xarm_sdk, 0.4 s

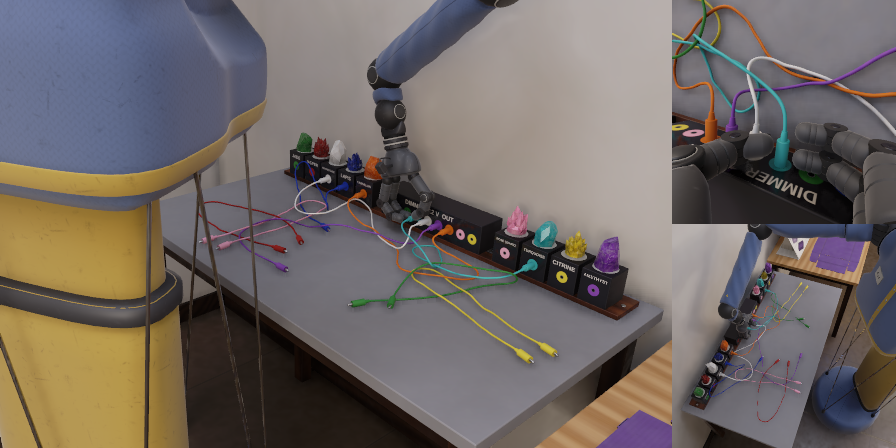R 702 -313 42, -21 -30 -93, 39 85 -37, 20, tips 0 -22 159, 15 20 160, -15 20 160. Base. Camera -837 -649 723, 86 30 -41, 34 -94 2
arm.set_servo_cartesian([701.7, -312.6, 41.9, -158.5, -3.5, 153.9])
arm.set_gripper_position(109)
arm.move_thumb(0.0, -21.9, 158.6)
arm.move_index(15.2, 20.2, 160.1)
arm.move_middle(-15.2, 20.1, 160.2)
base.move(0.0, 0.0, 0.0)

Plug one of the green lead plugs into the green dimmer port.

arm.set_servo_cartesian([687.6, -298.0, 61.5, -158.7, -3.6, 155.6])
arm.set_gripper_position(104)
arm.move_thumb(0.0, -20.7, 158.3)
arm.move_index(15.2, 19.9, 160.1)
arm.move_middle(-15.2, 20.3, 160.2)
base.move(-0.2, 0.1, 0.0)
